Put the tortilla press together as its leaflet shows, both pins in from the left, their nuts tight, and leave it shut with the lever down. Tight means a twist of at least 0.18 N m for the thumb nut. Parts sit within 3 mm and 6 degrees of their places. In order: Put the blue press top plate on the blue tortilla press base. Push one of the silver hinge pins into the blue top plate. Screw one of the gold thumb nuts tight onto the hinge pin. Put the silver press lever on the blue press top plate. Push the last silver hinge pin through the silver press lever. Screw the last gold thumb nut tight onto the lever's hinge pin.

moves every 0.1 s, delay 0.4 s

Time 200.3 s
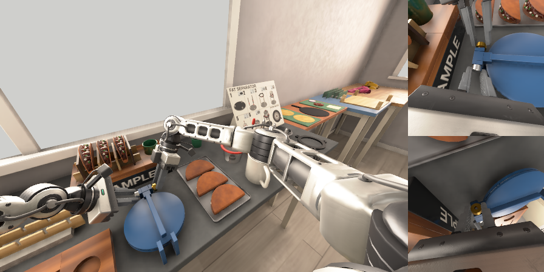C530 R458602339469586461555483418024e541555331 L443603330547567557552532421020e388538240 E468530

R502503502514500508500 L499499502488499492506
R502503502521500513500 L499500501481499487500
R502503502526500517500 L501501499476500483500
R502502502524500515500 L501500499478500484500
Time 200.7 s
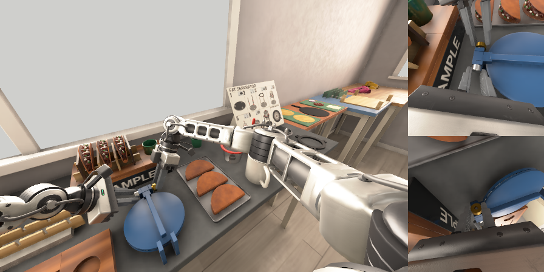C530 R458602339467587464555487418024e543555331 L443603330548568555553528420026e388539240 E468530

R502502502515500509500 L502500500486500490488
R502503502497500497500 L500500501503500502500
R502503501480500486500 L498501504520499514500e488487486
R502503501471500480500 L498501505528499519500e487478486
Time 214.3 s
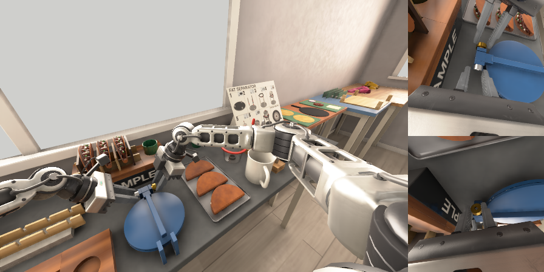C530 R458602340447585494553527420024e558552330 L443603330562571533555490417026e392546245 E468530

R501504501498499498500 L498500505529499519500e491473490
R501505501487499490500 L499499504519500511500e497479498
R502505501476500482500
R502505501471500479500
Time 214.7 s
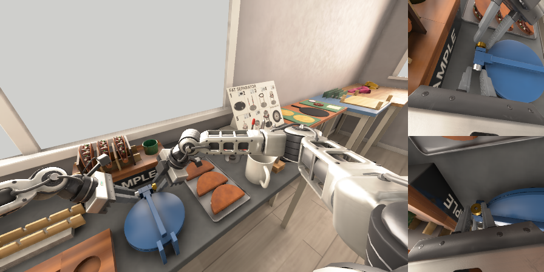C530 R458602340443582501551536422024e561553330 L443604331553571547555514417020e389542241 E468530

R502505500473500480500
R502504499483500487500
hold
R502504499499500498500
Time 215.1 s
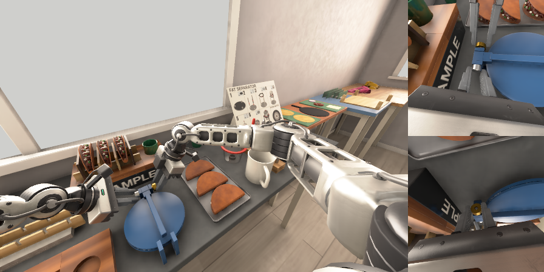C530 R458602340460588474556501417024e549551331 L443603331547567557552532421020e388537241 E468530

hold
hold
R502505499506500503500 L499500503496499497514
R502505500513500508500 L499500502488499492506
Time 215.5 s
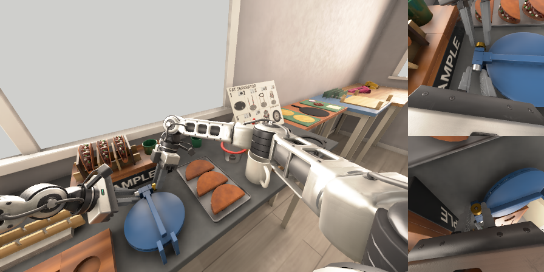C530 R458602340469587461555484418024e541551332 L443603330547567557552532421020e388537240 E468530

R502505500521500513500 L499501501480499487500
R502505501526500516500 L501502498476500483500
R502505501523500515500 L501500500479500484500
R502504500517499510500 L502499500486500490488
R501504500509499505500 L501500501503500502500
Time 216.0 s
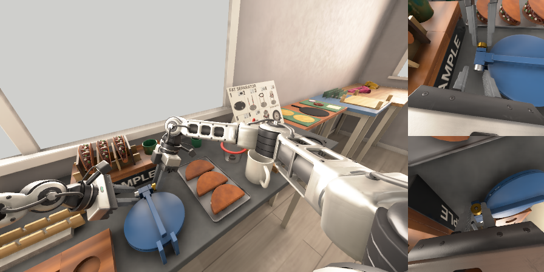C530 R458602340461588473556499417024e550551331 L443603331552570549555517418026e389542242 E468530

L498501504520499514500
R501504500 L498501505529499520500
R501505500498500497500 L498500505529499519500e491472490
R501505501488500490500 L499499504518500511500e497478498
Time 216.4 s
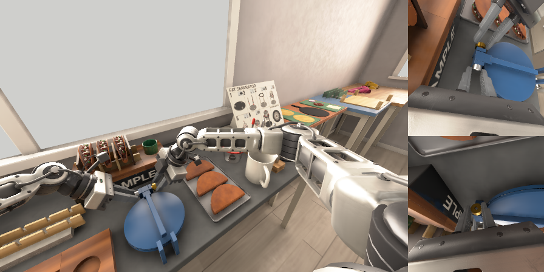C530 R458602340444583500552535422024e561552329 L444603330565570530554486417020e392546245 E468530

R502505501476500483500 L499499503507501504500
R502505500470500479500
R502505500472500480500
R502504499483500487500
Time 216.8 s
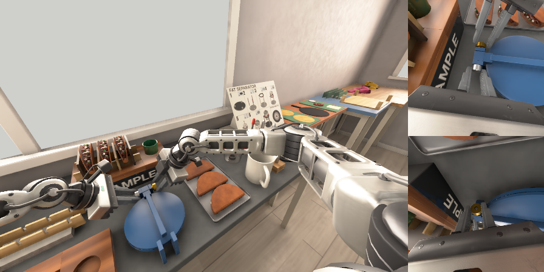C530 R458602340445583498552533421024e558552331 L443603331547568557553530421020e388536241 E468530

hold
R502504499499500498500
hold
hold
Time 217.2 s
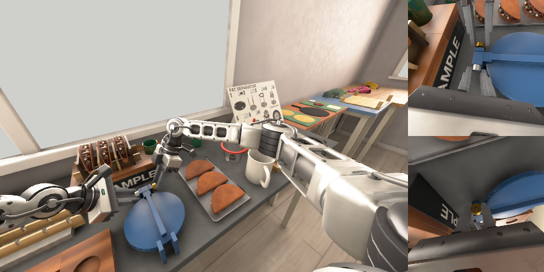C530 R458602340467587462556485418024e542551332 L443603331547567557552532421020e388536241 E468530

R502505499506500503500 L499500503495499496514
R502505499513500507500 L499500502488499492505
R502506500521500513500 L501502498480500487500
R502506500526500516500 L499500499476500483500
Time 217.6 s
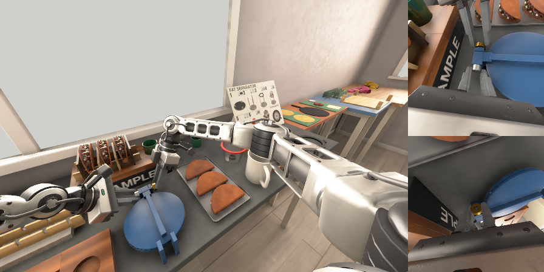C530 R458602340469587461555483418024e541551332 L443603331546567557552532421020e388536240 E468530

R502505500523500515500 L500499499478500484500
R502505500517499510500 L501499500486500490489
R502504500509499505500e510499498 L500500502503499503500
L498501504520499514500
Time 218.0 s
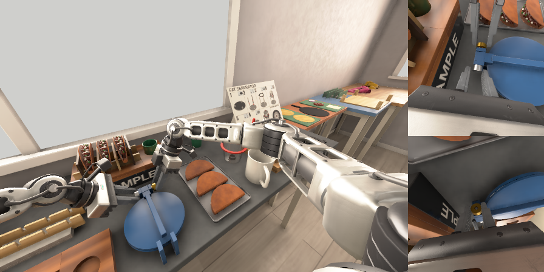C530 R458602340455587482555511417024e554551331 L443604331556571542555506417026e390544243 E468530

L498501505529499519500
R501505500498500497500 L498500505529499519494
R501506501488500490500 L498498504519500512500
R502506501476500482500
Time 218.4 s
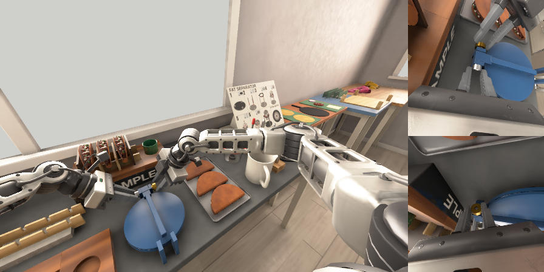C530 R458602340443582500551536422024e561551330 L444603330561571535555494417021e390544243 E468530

R502506500470500479500
R502505499472500480500 L499498503502500500500
R502505499483500487500
R502505499494500494500
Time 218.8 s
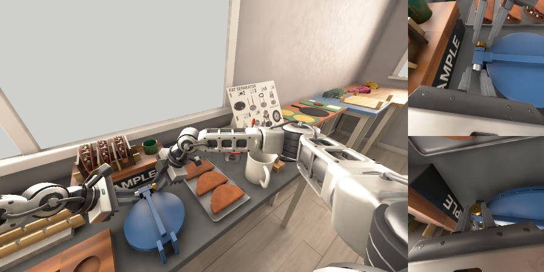C530 R458602340450586490554522419024e554550331 L443604331546568557552532421020e388537241 E468530

hold
hold
R502505499506500502500 L499499502495499496515
R502505499513500507500 L499499502488499492506
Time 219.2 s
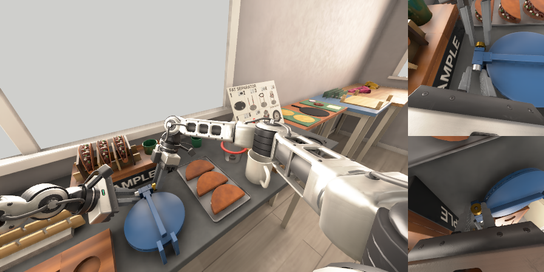C530 R458602340468587461555484418024e541550332 L443604331546567557552532421020e388538240 E468530

R502506500521500513500 L499500500481500487500
R502506500526500516500 L500500498476500483500
R502505500524500515500 L500499499478500484500
R502505500517499510500 L501499500486500490488
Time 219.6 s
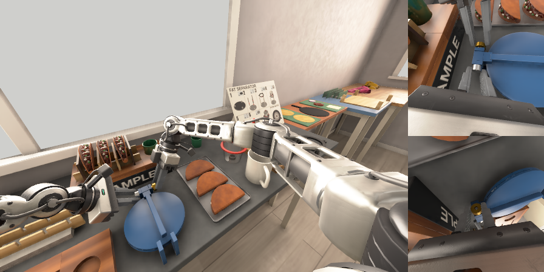C530 R458602339465588466555490417024e546550332 L443603331548569554554525420035e388541240 E468530

R501505500509499505500 L501501502503500502500
L498501504520499514500e489485489
L498501505529499520500
R501505500497499497500 L498500505529499519500
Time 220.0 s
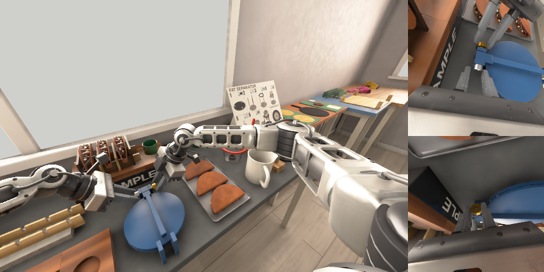C530 R458602340447585494553527420024e558550330 L443603330563570533555490417026e392546244 E468530

R501506500487500490500 L498499504519500511500
R502506500476500482500
R502506500471500479500
R502506500472500480500
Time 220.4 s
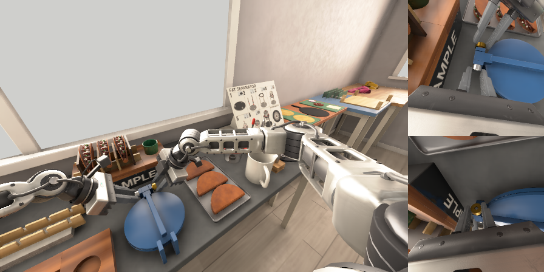C530 R458602340443582500552536422024e560551330 L443603331550570551554520419020e388538241 E468530

R502505499482500487500
hold
hold
hold
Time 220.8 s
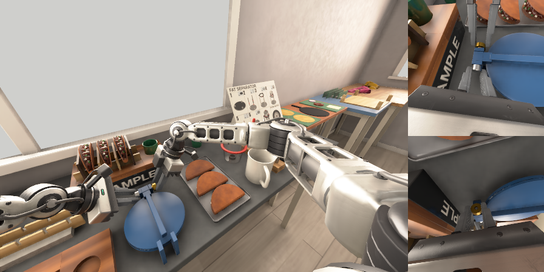C530 R458602340460588475556502417024e549550332 L443603330547567557552531421020e388537240 E468530

R502505499506500502500 L499500504496500498515
R502505500513500507500 L499500503489499493506
R502505500521500513500 L499502501481499487500
R502505501527500516500 L501501498476500483500
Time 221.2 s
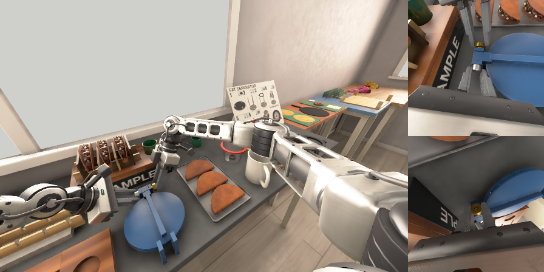C530 R458602340468587461555483418024e541550332 L443603330547567557552531421020e388537240 E468530

R502505501524499515500 L500499500478500485500
R502504500517499510500 L501499500486500490488
R502504500509499505500 L500501502504500502500
L498501504520499514500
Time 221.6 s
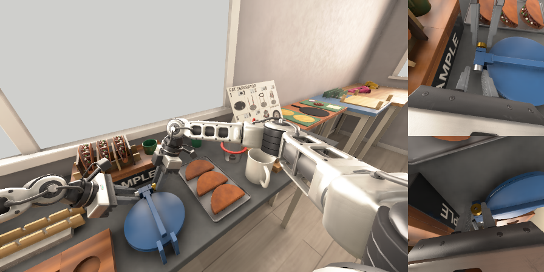C530 R458602340455588482555511417024e554550331 L443604331556571542555506417026e390544243 E468530

L497501505529499520500e487478486
R501504500497499497500e497497501 L497500505529499519500
R502505501487500490500e483494504 L498499504519500511500
R502505500476500482500
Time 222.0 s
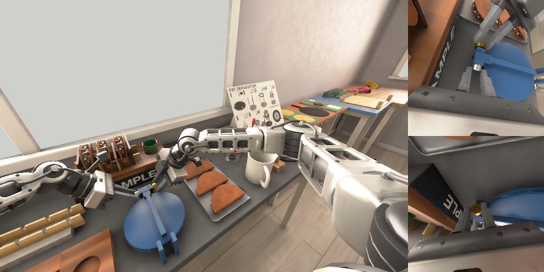C530 R458602340443582501551536422024e561551330 L444603330563570532554489417020e392546245 E468530

R502505500471500479500 L498499503502500501500
R502505500472500480500
R502504499483500487500
R502504499494500494500
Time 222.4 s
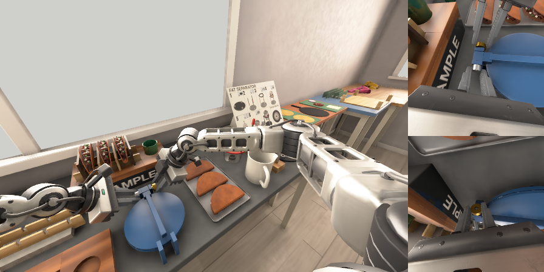C530 R458603340450586489554522419024e554549331 L443604331547567557552532421020e388537241 E468530

hold
hold
R503504500505500503500 L498499503495499496515
R503504501512499508500 L498500503488499492506
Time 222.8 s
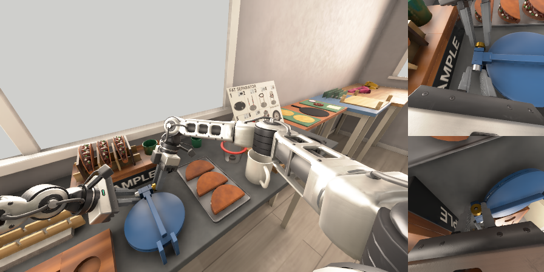C530 R458603339468587462555484418024e542550332 L444604330547567557552532421020e388536241 E468530

R503504502521499513500 L500501499480500487500
R503503502526500516500 L500500499476499484500
R503502501524500515500 L501499500478499484500
R503502501517499511500 L501499501486500490488
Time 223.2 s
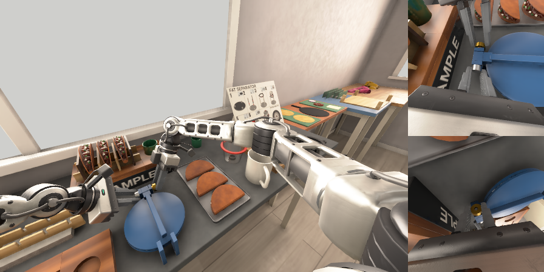C530 R458603339465587466556490418024e546549332 L443603331549569554554525419035e389540241 E468530

R503502500509499505500 L500500501504500502500
R503502500503499501500 L497501504521499514500
L497501505529499520500
R503502500498500498500 L497500505529499519500
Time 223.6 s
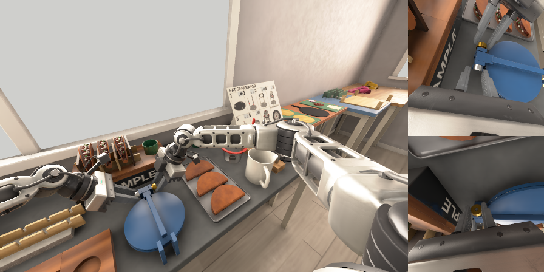C530 R458603340446584496553530421024e559550330 L444604330564570531554487417020e393546246 E468530

R504503501487500490500 L497498504519500512500
R504503501476500482500
R504503500471500479500 L498498503
R504503500472500480500
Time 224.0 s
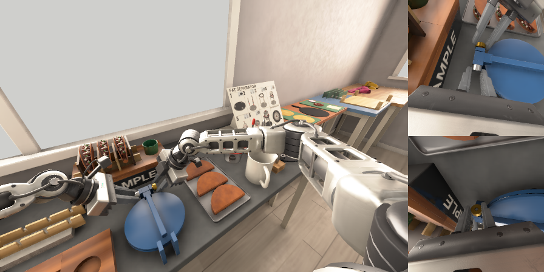C530 R458603340443582500552536423024e560550330 L444604331550570550554520418021e388539241 E468530

R503502500482500487500
R503502500493500494500
hold
hold
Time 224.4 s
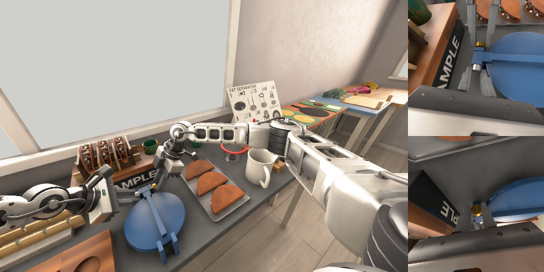C530 R458603340462588470556496417024e544550332 L444604331546568557552531421021e388537241 E468530

R500500500500500500500 L500500500500500500500
hold
hold
hold
R500500501500500500514 L500500501500500500515
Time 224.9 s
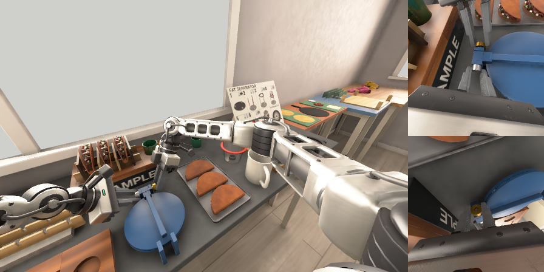C530 R458603339468587461556484419024e541550332 L443604330546568557552531420021e388537240 E468530

R500500501500500500509 L500500501500500500506
R500500500
hold
L500500499
R504501503500500499500 L496500498501500500500
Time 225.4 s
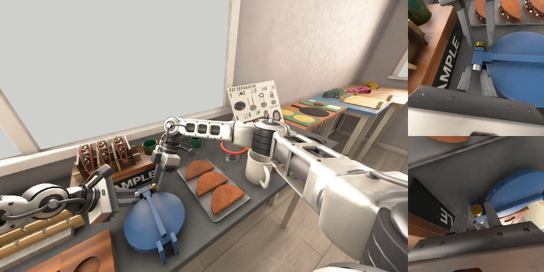C530 R458603339468587461556484419033e541550332 L443604331546568557552531421030e388537240 E468530

R510502505499500499500 L491498496502500500500
R513500507500499499500 L490491495
R513498509503496501500 L491482496
R513494510508489503500 L493473496501499499500
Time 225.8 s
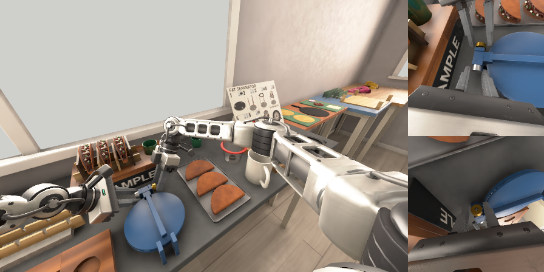C530 R459603340469587461556484419033e542550332 L443604330546568557552532421027e388538240 E468530

R513490511514483506500 L493467496501499497500
R514486512519477508500 L483470491503497491500
R515484514522472510500 L467476485504494484500
R515483515523470510500 L450479477505492475500
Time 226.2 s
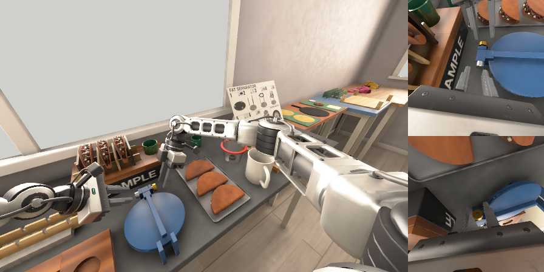C530 R465602343471588463562488422033e545548332 L439597328546566559553533422027e385535235 E468530

R515482515524470510527 L439476471506491469500
R515482515524470510500 L433474468504491467500
R515481515524470511500 L432473468502492467533e500517458
R515481515523470511500 L432477471498491470500
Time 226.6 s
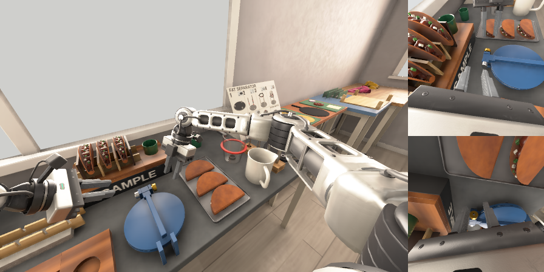C530 R471596349469593480586519453033e554544332 L426585322555552566565523428027e378543217 E468530

R515481514523470510500 L433481474494490476500
R514481513524470510500 L435487477489489482500
R514480513524470511500 L436491479486488487500
R514480513523470510500 L437494481483486491500
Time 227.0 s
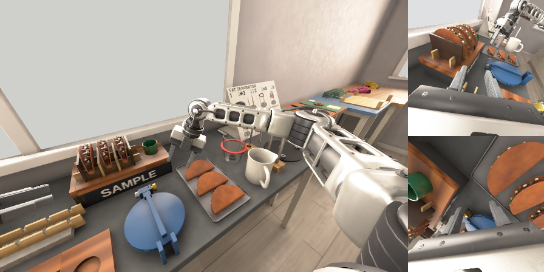C530 R477587356459591498591541505060e566542329 L397574309562522575578490438059e377552198 E468530

R514480513523470510500 L438497483481484495500
R513480512524470511500 L439500486479481501500
R514480512524470511500 L439505488477479507500e498477503
R514480511524470510500 L439508489475475512500
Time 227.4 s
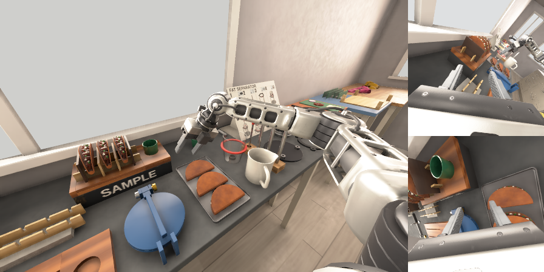C530 R484579361444583508570542558060e578542325 L369570300553526581583463458060e377548193 E468530

R514480510523471510500 L439510490474471517500
R512483508520475509500 L439509490476470519500
R510487507516480507500 L440506490479470519500
R505492504510487504500 L449504490484474515500
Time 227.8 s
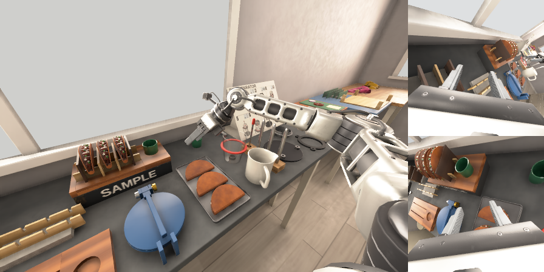C530 R489570366429570507531523592060e586542320 L342571294524556580593462499060e376539195 E468530

R502497502505494502500 L462501492489481511500
L477500495494489507500
L490500499498495503500
hold
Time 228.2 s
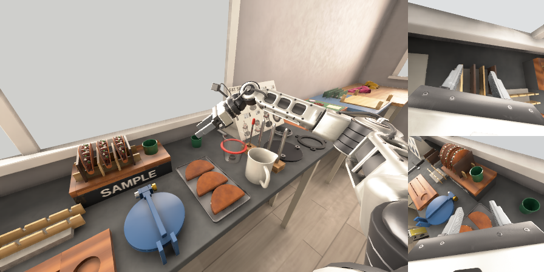C530 R494564369421561500500501600060e587543319 L318574289477577559589492546060e376531200 E468530

hold
hold
hold
hold
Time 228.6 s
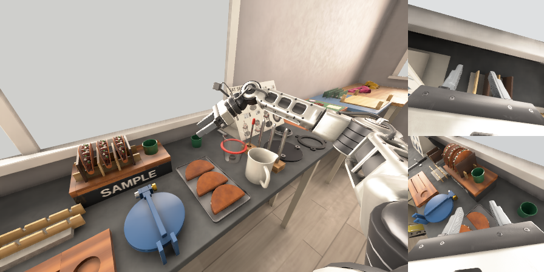C530 R494564369421561500499500600060e587543319 L311574288466579552583499555060e376530204 E468530

hold
B498500500
B489500503
B475500506
B461500510
B450499512
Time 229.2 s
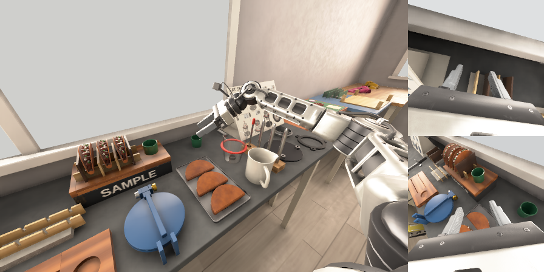C530 R494564369421561500499500600060e587543319 L312574288466579552584500555060e376530204 E468530

B442499514
B439499515
B441499515
B446499514
